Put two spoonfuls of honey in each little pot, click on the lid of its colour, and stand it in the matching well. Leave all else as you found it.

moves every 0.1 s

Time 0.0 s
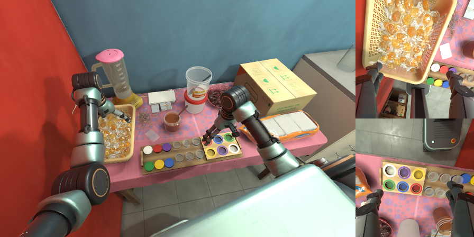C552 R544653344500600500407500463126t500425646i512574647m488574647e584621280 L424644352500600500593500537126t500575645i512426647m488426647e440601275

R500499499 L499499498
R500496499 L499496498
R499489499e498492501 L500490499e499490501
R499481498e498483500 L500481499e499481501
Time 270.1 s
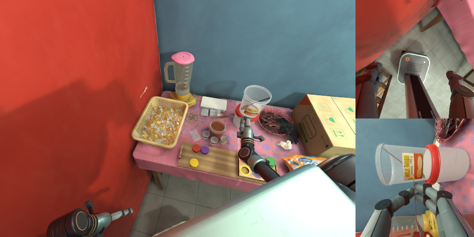C552 R589674383521510597501599490000t500493645i512506645m488506646e587623261 L435684265515598512583481552126t500575645i512426647m488426647e458625185

R502509502
R501509502500499500500
R501510501
R501510501
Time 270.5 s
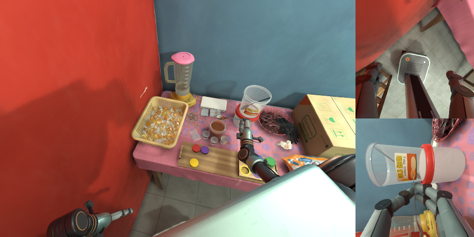C552 R590678384520510597501599490000t500493645i512506645m488506646e585624264 L435684265515598512583481552126t500575645i512426647m488426647e458625185

R500510500
R499509499
R499509499
R499509498
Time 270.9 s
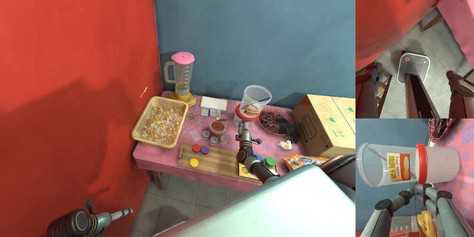C552 R590683384520510597501599490000t500493645i512506645m488506646e581625266 L435684265515598512583481552126t500575645i512426647m488426647e458625185

R499510498
R498510497
R491507495500497500500
R483503492500495500500
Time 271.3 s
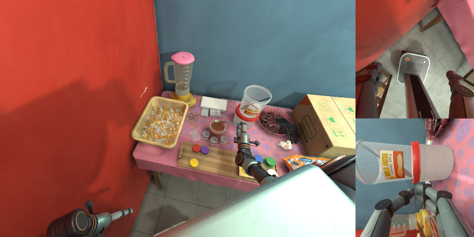C552 R587687383518510598502599490000t500493645i512506645m488506646e578626268 L435684265515598512583481552126t500575645i512426647m488426647e458625185

R473501488500492499500
R464499487500490496500
R469493489499492490500
R480484494499495483500
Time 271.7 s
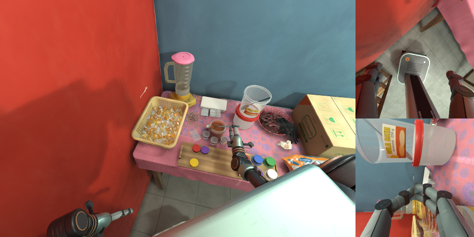C552 R575685379508510599513599489000t500493645i512506645m488506646e577627262 L435684265515598512583481552126t500575645i512426647m488426647e458625185

R486478497499497476500
R486477499498499470500
R482477500498500467500
R476478500499500464500
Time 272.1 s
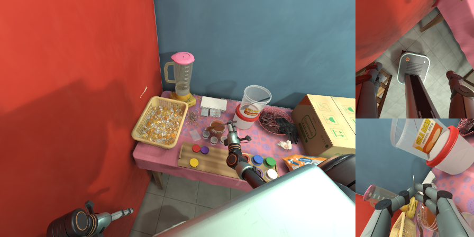C552 R568676379510509599553584487000t500493645i512506645m488506646e578627257 L435684265515598512583481552126t500575645i512426647m488426647e458625185

R472480501499500463500
R468482501499500463500
R467484501499500465500
R470488501499500470500
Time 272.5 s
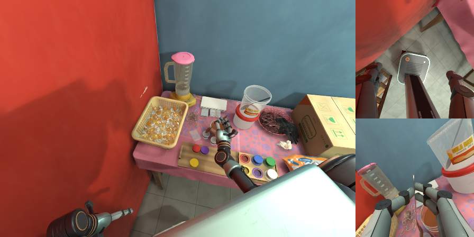C552 R557670379514505599584552486000t500493645i512506646m488506646e570630255 L435684265515598512583481552126t500575645i512426647m488426647e458625185

R476490500499499478500
R484490500499499486500
R490490500500500491500t500525485m500480489
R493491500500500493500
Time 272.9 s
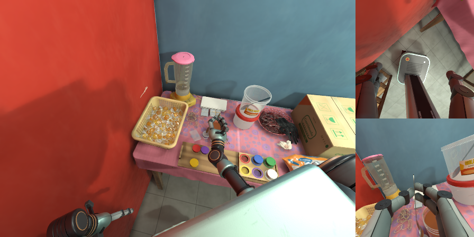C552 R549666380514503599595529485000t500493645i512506646m488506646e565631254 L435684265515598512583481552126t500575645i512426647m488426647e458625185

R492491499500500493500
R492491499500500493500
R492491499500500494500
R492490500500500494500
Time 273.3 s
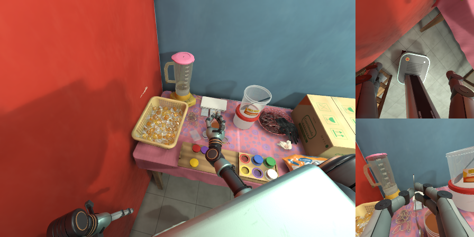C552 R546662380515501599597520485000t500493645i512506646m488506646e563631253 L435684265515598512583481552126t500575645i512426647m488426647e458625185

R492491500499500493500
R491491500499500493500
R493492499500500494500
R496494499
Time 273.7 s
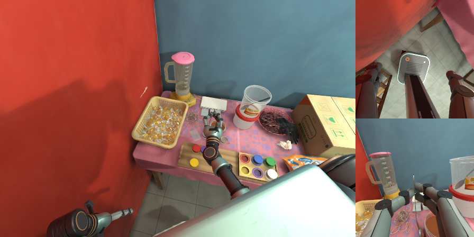C552 R542659380515501599598510485000t500493645i512506646m488506646e560632252 L435684265515598512583481552126t500575645i512426647m488426647e458625185

R499496499
R500496499
hold
hold
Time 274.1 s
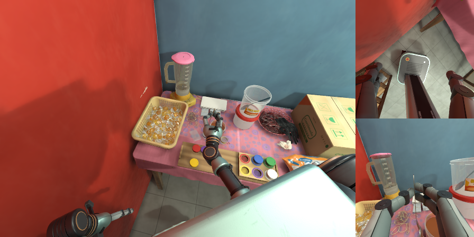C552 R542658380515501599598510485000t500493645i512506646m488506646e560632252 L435684265515598512583481552126t500575645i512426647m488426647e458625185

hold
hold
hold
hold
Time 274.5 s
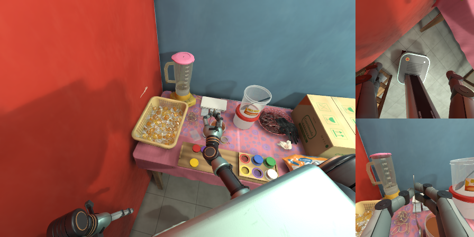C552 R542658380515501599598510485000t500493645i512506646m488506646e560632252 L435684265515598512583481552126t500575645i512426647m488426647e458625185

hold
R500498499
R502498499500500502500
R506497499500500506500
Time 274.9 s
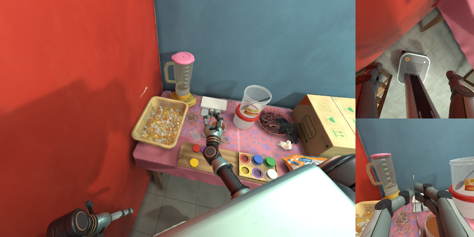C552 R543658380515501599598512485000t500493645i512506646m488506646e561632252 L435684265515598512583481552126t500575645i512426647m488426647e458625185

R513498499501500511500
R523500498501500519500
R532504498501500526500
R537510497502500531500
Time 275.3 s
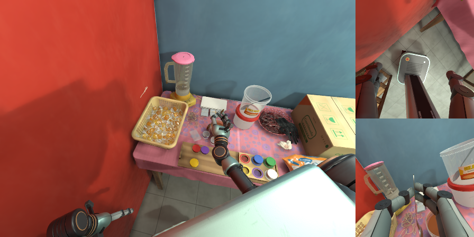C552 R553659380514504599590542486000t500493645i512506646m488506646e569630252 L435684265515598512583481552126t500575645i512426647m488426647e458625185

R538516497502500534500
R536521497502500535500
R532523498502500534500
R527526498501500533500
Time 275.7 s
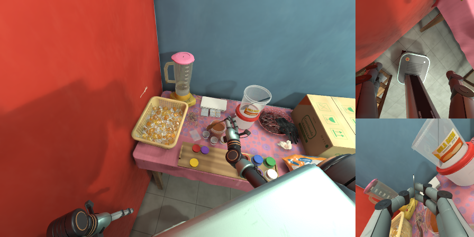C552 R568669379510508599560579488000t500493645i512506646m488506646e580626254 L435684265515598512583481552126t500575645i512426647m488426647e458625185

R522527498501501532500
R518528498502501531500
R514529498502501530500
R509525499501500526500
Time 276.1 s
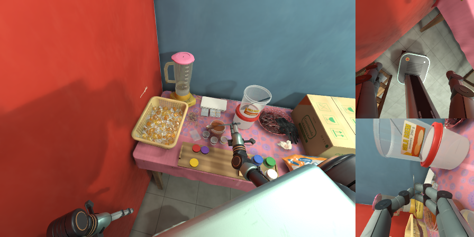C552 R575681378507509599521597489000t500493645i512506646m488506646e581626258 L435684265515598512583481552126t500575645i512426647m488426647e458625185

R504519499500500521500
R502514499501500517500
R501511499501500514500
R510507499500506509500
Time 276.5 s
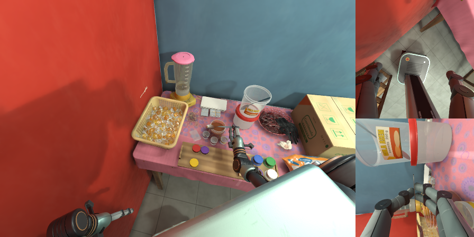C552 R576687378505510599498600490000t500493645i512506646m488506646e578627262 L435684265515598512583481552126t500575645i512426647m488426647e458625185

R525500500500514502500
R529494499499517494500
R523488499497514487500
R512489499497508488500
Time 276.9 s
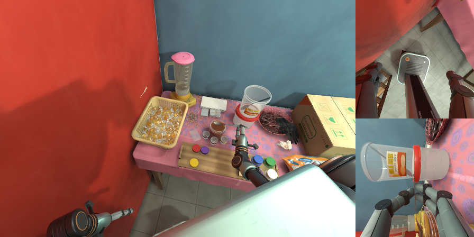C552 R587685378526510596507599488000t500493645i512506645m488506646e578627262 L435684265515598512583481552126t500575645i512426647m488426647e458625185

R504493499498504493500
hold
R499499499
hold
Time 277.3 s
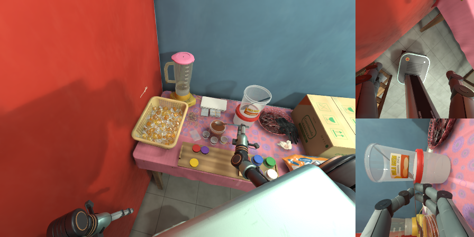C552 R587684378529510595510599486000t500493645i512506646m488506646e578627262 L435684265515598512583481552126t500575645i512426647m488426647e458625185

hold
hold
R499498500501500500500
hold
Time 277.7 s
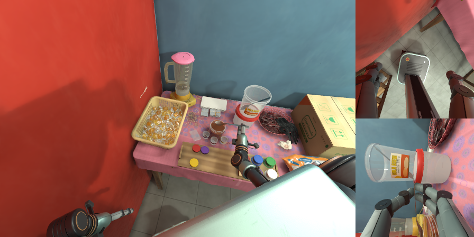C552 R587684379529510595510599487000t500493645i512506646m488506646e578627262 L435684265515598512583481552126t500575645i512426647m488426647e458625185

hold
hold
hold
hold
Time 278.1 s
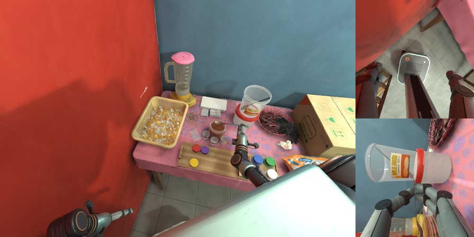C552 R587684379529510595510599487000t500493645i512506646m488506646e578627262 L435684265515598512583481552126t500575645i512426647m488426647e458625185

hold
hold
R496490501496500486500
R492481502492500472500
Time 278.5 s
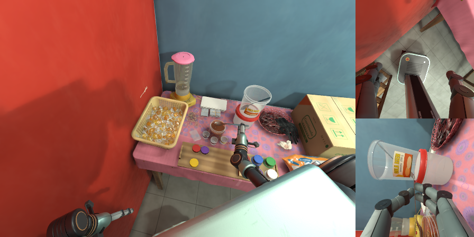C552 R586681379530509595522596483000t500493645i512506646m488506646e578627262 L435684265515598512583481552126t500575645i512426647m488426647e458625185

R486482503490500464500
R479492504489500462500
R475502506491500466500
R477510506494500478500
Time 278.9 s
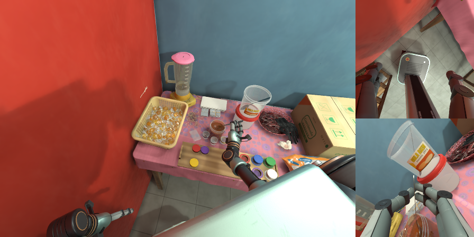C552 R578680381534507594564571472000t500493645i512506646m488506646e573629263 L435684265515598512583481552126t500575645i512426647m488426647e458625185

R482512504497500490500
R490509502499499498500
R497505500501499502500i500481490m500479488
R502502498501500504500
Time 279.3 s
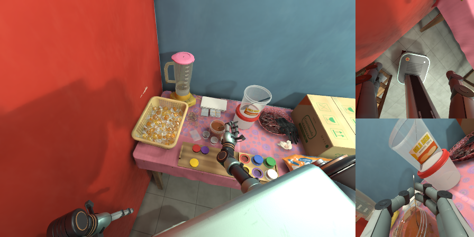C552 R574683382534507594567569471000t500493645i512506646m488506646e567630266 L435684265515598512583481552126t500575645i512426647m488426647e458625185

R506501497502500508500
R512500496504500515500
R517502495507500523500
R520506493509500531500
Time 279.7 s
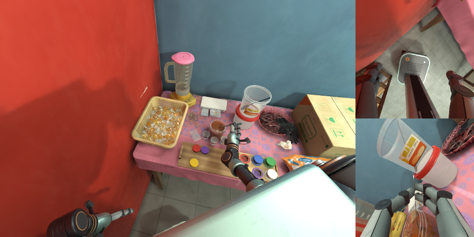C552 R580685381532508594547585477000t500493645i512506646m488506646e570629265 L435684265515598512583481552126t500575645i512426647m488426647e458625185

R521508493510500535500
R516506494509500533500
R509501497508500527500
R504495498505500519500
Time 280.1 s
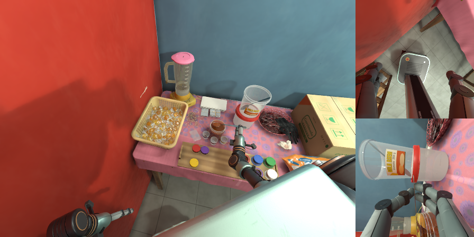C552 R585687379528510596506599488000t500493645i512506646m488506646e575628265 L435684265515598512583481552126t500575645i512426647m488426647e458625185

R503489498503500513500
R502483498502500506500
R501480499
R501479499
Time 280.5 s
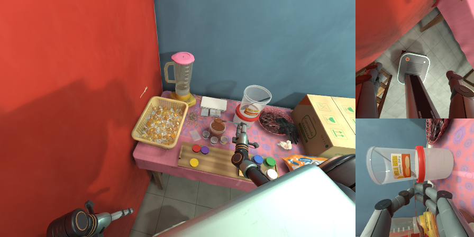C552 R586680379527510596498600490000t500493645i512506646m488506646e580627261 L435684265515598512583481552126t500575645i512426647m488426647e458625185

R500480499
R500483499
R501488499
hold
